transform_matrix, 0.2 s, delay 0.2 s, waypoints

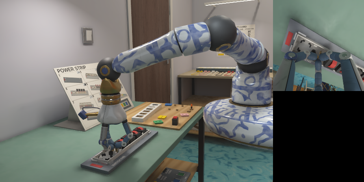R 427 426 29, 0 0 -100, -1 -100 0, 7, tips 0 -13 132, 9 5 130, -11 5 131. Base. Camera 10 1021 348, 47 -86 -19, -88 -47 -4
matrix: 1.000 -0.007 0.003 0.427 -0.007 -1.000 0.004 0.426 0.003 -0.004 -1.000 0.029; gripper: 0.007; thumb: 0.000 -0.013 0.132; index: 0.009 0.005 0.130; middle: -0.011 0.005 0.131
base: 0.000 0.000 0.000

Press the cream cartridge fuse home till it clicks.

matrix: 1.000 -0.020 -0.004 0.427 -0.020 -1.000 0.001 0.426 -0.004 -0.001 -1.000 0.020; gripper: 0.000; thumb: 0.000 -0.008 0.129; index: 0.005 0.003 0.128; middle: -0.005 0.003 0.128
base: -0.001 0.000 0.001
